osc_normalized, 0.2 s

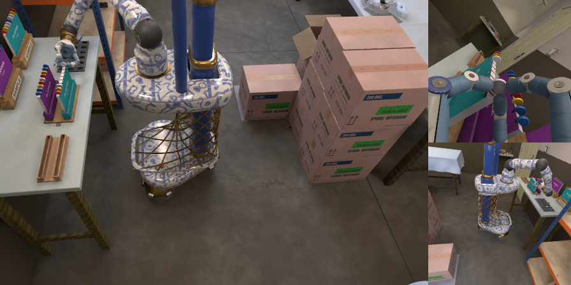R 445 -19 923, -2 100 2, 91 1 41, 17, tips 0 -18 134, 13 10 133, -13 8 132. Base. Camera -14 1177 1915, -12 -58 -80, -99 13 6

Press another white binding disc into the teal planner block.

[0.009, -0.004, -0.020, 0.000, 0.000, 0.000, 0.97, 0.000, 0.000, 0.000, 0.006, -0.006, -0.004, -0.006, 0.000, 0.000, 0.000, 0.000, 0.000]
